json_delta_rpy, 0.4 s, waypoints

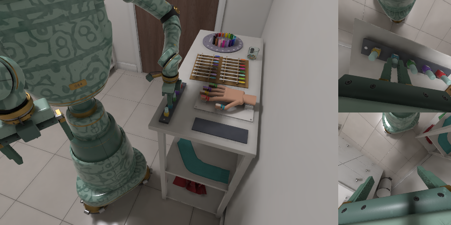R 380 -154 1059, 0 0 -100, 0 100 0, 110. L 251 327 853, 0 1 -100, -68 73 1, 15. Base. Camera 800 -73 1486, -56 40 -72, 59 81 0

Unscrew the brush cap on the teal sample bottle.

{"right": {"position": {"x": -0.1, "y": 0.0, "z": 0.1}}, "left": {"position": {"x": -0.5, "y": -0.4, "z": -0.4}, "rotation": {"roll": 0.0, "pitch": -0.1, "yaw": 36.4}, "grip": 0.06}, "base": {"forward": 0.0, "left": -0.1, "turn_left": 0.0}}
